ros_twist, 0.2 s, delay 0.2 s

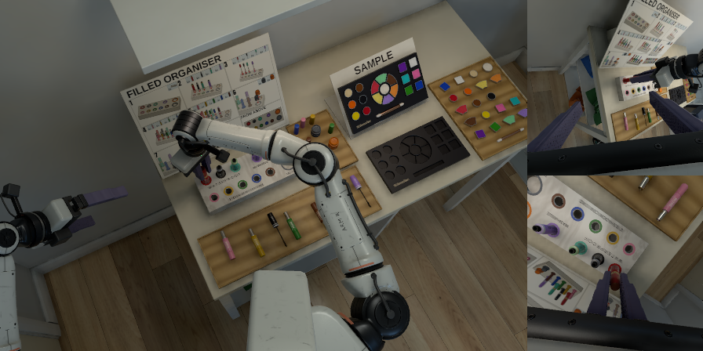R 602 -188 102, 0 0 -100, -22 98 0, 18. L 606 65 263, 9 -67 -74, -21 -74 64, 128. Base. Camera 105 -12 1284, 30 -23 -92, -62 -78 -1

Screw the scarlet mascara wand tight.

right_twist: {linear: {x: 0.000, y: -0.003, z: -0.006}, angular: {x: 0.00, y: 0.04, z: -2.03}}
right_gripper: {position: 0.000}
left_twist: {linear: {x: 0.000, y: 0.000, z: 0.000}, angular: {x: 0.00, y: 0.00, z: 0.00}}
left_gripper: {position: 0.128}
cmd_vel: {linear: {x: 0.000, y: 0.000}, angular: {z: 0.00}}
